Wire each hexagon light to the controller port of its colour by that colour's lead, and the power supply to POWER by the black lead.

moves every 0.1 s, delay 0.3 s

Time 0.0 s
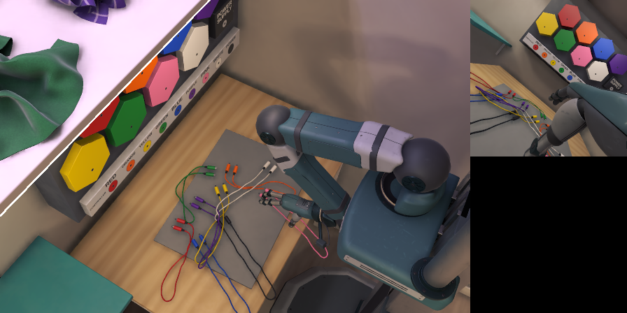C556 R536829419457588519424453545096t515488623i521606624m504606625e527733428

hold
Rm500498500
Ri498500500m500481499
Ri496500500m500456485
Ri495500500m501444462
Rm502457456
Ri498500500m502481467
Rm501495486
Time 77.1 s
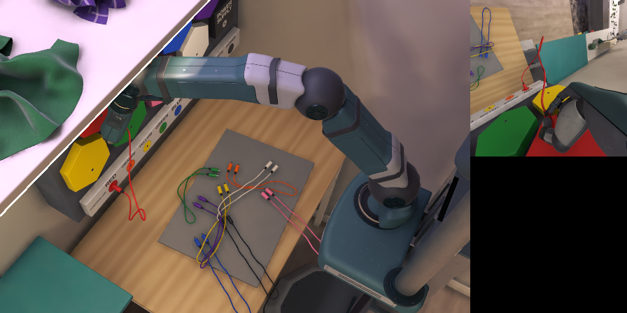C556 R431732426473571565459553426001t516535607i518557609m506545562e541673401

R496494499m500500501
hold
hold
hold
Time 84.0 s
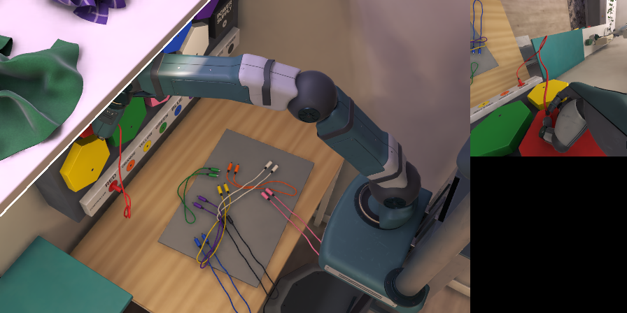C556 R427729428473571565455551426001t516535606i519557608m506545562e538676402

Rt500496500i499503500
Rt500495500i499505500
Rt500491500i498510499m500499505
Rt500494501i498508499m500498507
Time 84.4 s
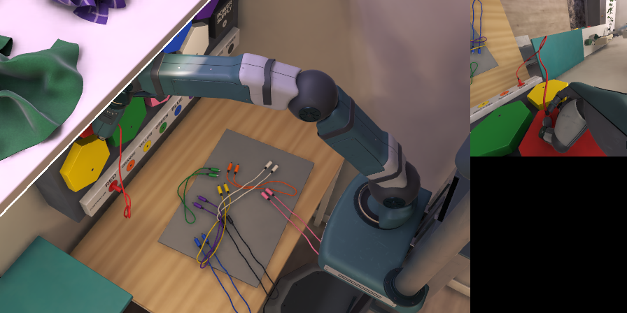C556 R427729428473571565455550426001t517535606i520558609m506545562e538675402

Rt501497500i499504499m500499508
Rm500500506
Rt501501500i500499500m500500505
R501499500t500499500i500501500
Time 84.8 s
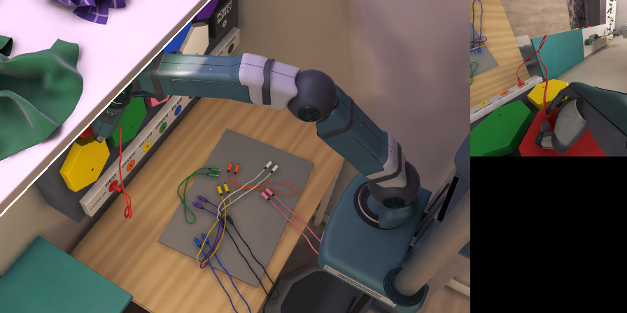C556 R426729428473571565455551426014t516526606i517567608m506544568e538676402

R501497498
R503495495t499495500i499505500
R508494492499500500500i499505500
R513494488t499494500i499506500
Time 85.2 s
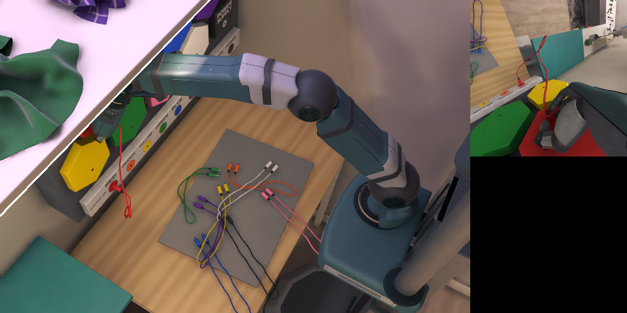C556 R427729428473571565455551426014t517526606i517567608m506543574e538675402

R520495485500498500500t498489505i498510504
R528498482501496500500t499491505
R540499476501496500500
R551499470500495499500i500502501
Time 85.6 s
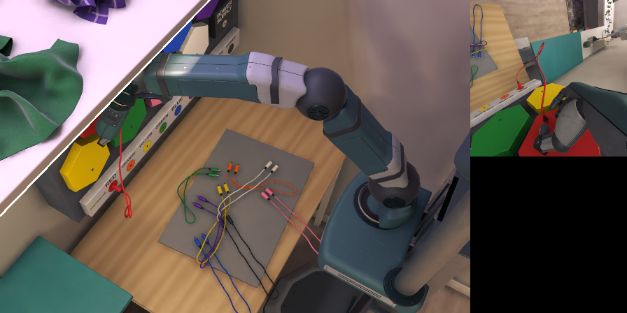C556 R431727424472571564455550426022t516521606i516574608m506543574e542672401

R558499466500495499500
R560502466499495500500
R560511474
R558521485498501501500
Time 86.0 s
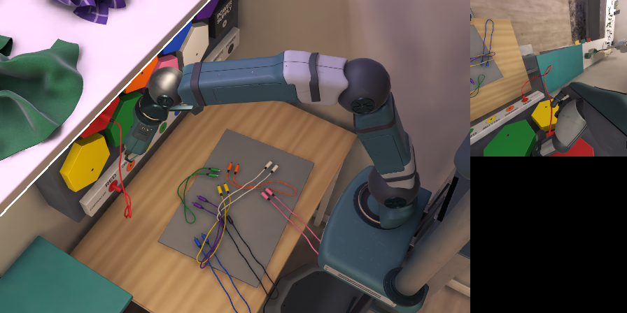C556 R449727413468571563461551423034t515513611i515581612m506543574e558662396

R548534504496508503500
R538544520495514504500
R528549531494518504500
R522550536495519504500
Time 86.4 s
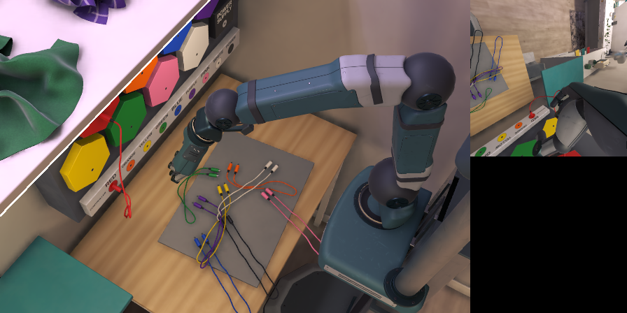C556 R474733405465571561460548422034t515513611i515581612m506543574e583655393

R521550538495519505500
R522550539495520506500t500497504i500505507
R522550540495520506500t500494511i500506513
R521550540496520506500t499493512
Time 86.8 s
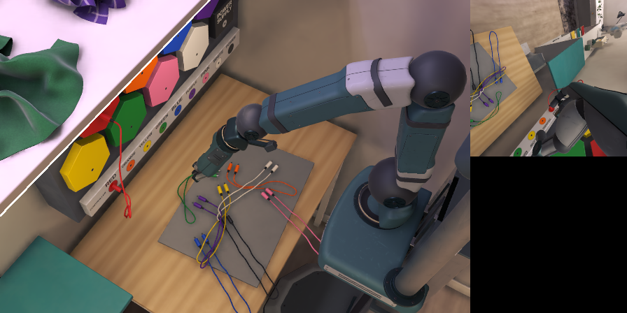C556 R485751416474573563441540430034t515513611i515581612m506543574e588654394

R521550540496520506500t501495508i500504506
R522550540496520507500
R522550541496520507500t502498502
R522551541497520508500t501498501
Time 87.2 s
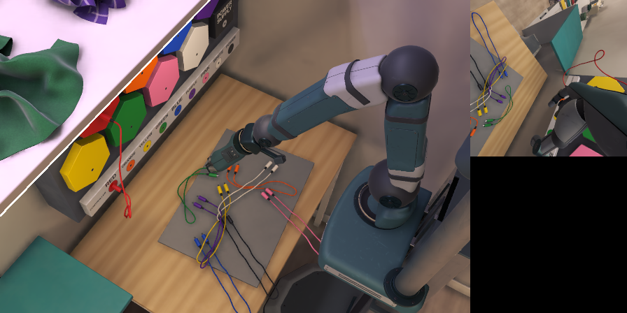C556 R496776434488577563417527451045t515506622i515588624m506543574e578656399

R522551541497520508500t500498500
R522550541497520508500t498499500
R522550540497520508500
R522551540498519508500t499500500
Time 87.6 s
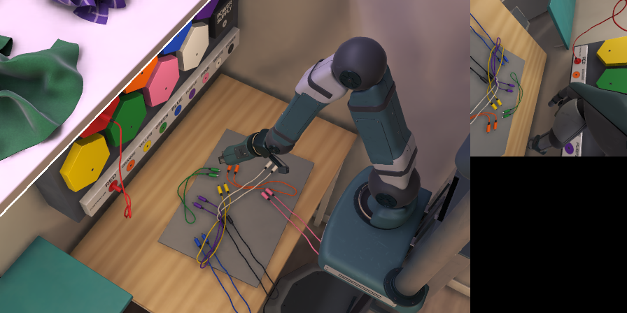C556 R505798450498580560404515477048t517504625i515590625m506543574e560664412

R522552541498519509500
R522551540498519509500
R523551540499518509500
R523552539499517509500
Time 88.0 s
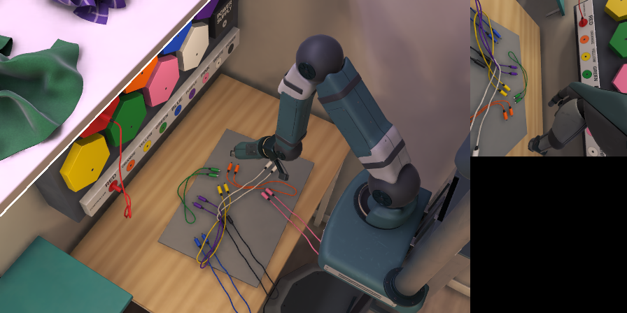C556 R514819467505583556400503505049t515503624i515590625m506543574e546681433

R520552534499515508500
R516551528500512507500
R509544517500507504500
R503533507
